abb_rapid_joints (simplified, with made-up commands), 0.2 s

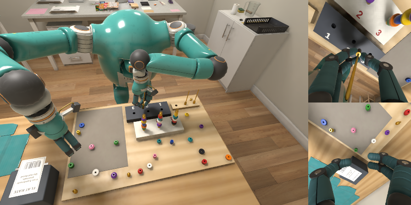R joints 121 75 -79 87 105 -96 2, 560 -282 171, 0 0 -100, 79 61 0, 34, tips 0 -26 129, 12 25 131, -12 25 131. L joints 111 37 -64 117 -87 100 49, 368 -7 87, 1 2 -100, 57 -82 -1, 2, tips 0 9 146, 12 -13 147, -12 -6 146. Torso joints 377. Base. Camera 840 -95 622, -65 20 -74, 24 97 5
T_ROB_R: MoveAbsJ [121.5,75.3,-78.9,87.1,104.6,-96.3,1.9], v10, fine, tool0;
T_ROB_R: g_MoveTo 33.9;
T_ROB_R: Set_thumb [0.0,-26.1,129.5];
T_ROB_R: Set_index [11.5,24.9,130.9];
T_ROB_R: Set_middle [-11.5,24.9,130.9];
T_ROB_L: MoveAbsJ [111.2,37.4,-64.5,117.2,-87.1,99.6,48.8], v10, fine, tool0;
T_ROB_L: g_MoveTo 2.0;
T_ROB_L: Set_thumb [0.0,9.4,145.7];
T_ROB_L: Set_index [11.5,-12.9,147.2];
T_ROB_L: Set_middle [-11.5,-6.3,145.6];
Set_torso [377.2];
Set_base [0.0,0.0,0.0];

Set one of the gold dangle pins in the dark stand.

T_ROB_R: MoveAbsJ [121.6,75.3,-78.8,87.1,104.6,-96.3,2.0], v10, fine, tool0;
T_ROB_R: Set_thumb [0.0,-25.9,129.4];
T_ROB_R: Set_index [11.5,24.8,130.8];
T_ROB_R: Set_middle [-11.5,24.8,130.8];
T_ROB_L: MoveAbsJ [113.0,30.8,-65.8,111.0,-88.9,98.9,49.2], v300, fine, tool0;
T_ROB_L: g_MoveTo 0.0;
T_ROB_L: Set_thumb [0.0,6.1,144.4];
T_ROB_L: Set_index [11.5,-8.0,145.4];
T_ROB_L: Set_middle [-11.5,-6.5,145.6];
